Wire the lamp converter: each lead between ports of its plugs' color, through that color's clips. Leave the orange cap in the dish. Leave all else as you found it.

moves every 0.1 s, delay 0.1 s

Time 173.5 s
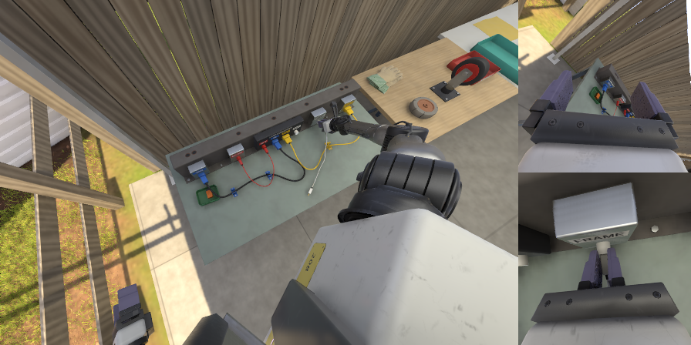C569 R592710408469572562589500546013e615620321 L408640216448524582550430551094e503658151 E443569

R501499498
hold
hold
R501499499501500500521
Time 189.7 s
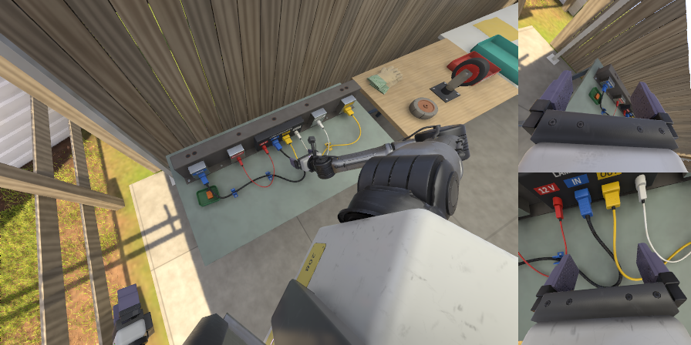C569 R551691340470573561590500544094e631610308 L408640216448524582550430551094e503658151 E443569

R491494453
R493495461
R496497478
hold
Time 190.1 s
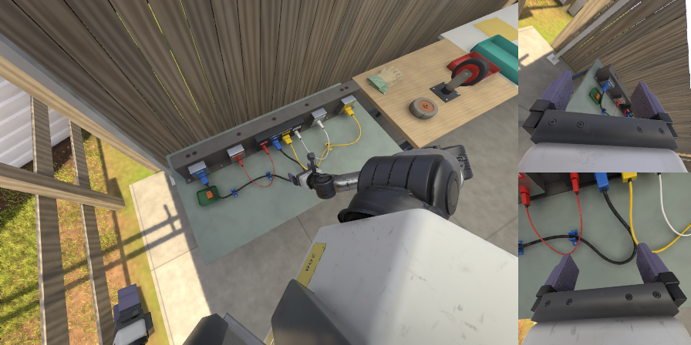C569 R547689322470573561590500544094e632615298 L408640216448524582550430551094e503658151 E443569

R499500500
hold
hold
hold
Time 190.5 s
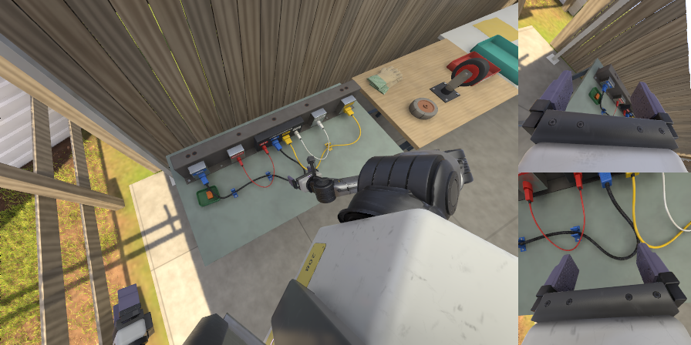C569 R547689322470573561590500545094e632616298 L408640216448524582550430551094e503658151 E443569

hold
hold
hold
hold
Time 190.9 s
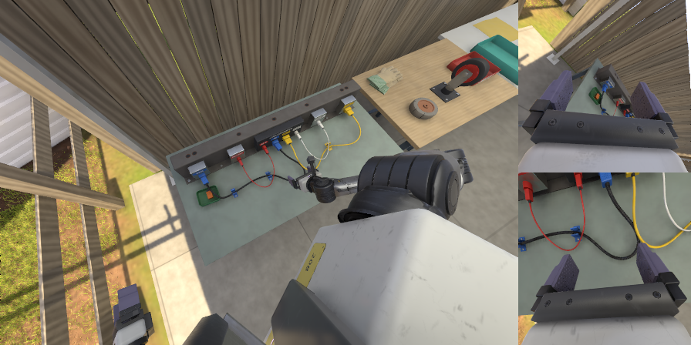C569 R547689322470573561590500545094e632616298 L408640216448524582550430551094e503658151 E443569

hold
hold
hold
hold
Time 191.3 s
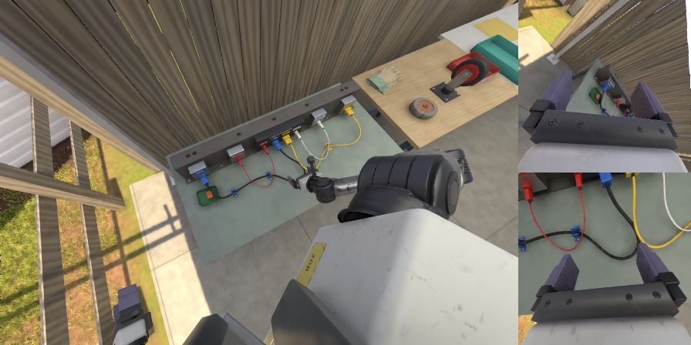C569 R547689322470573561590500545094e632616298 L408640216448524582550430551094e503658151 E443569

done
